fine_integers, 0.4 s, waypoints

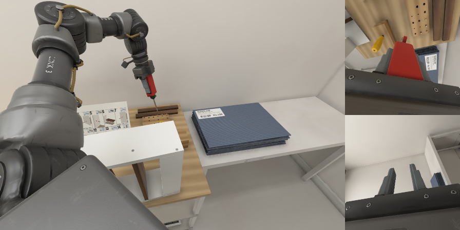R 249 -609 321, 99 -15 0, 0 0 -100, 32. L 543 526 310, 5 -22 -97, 95 30 -2, 42. Base. Head 38 42. Camera 116 52 696, 59 46 -67, 61 -79 0
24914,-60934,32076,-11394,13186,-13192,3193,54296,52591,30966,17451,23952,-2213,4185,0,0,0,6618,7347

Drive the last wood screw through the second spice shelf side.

24901,-60986,32031,-11385,13188,-13193,3193,55180,60897,22879,14429,27331,-606,3212,-1,-1,0,6615,7347
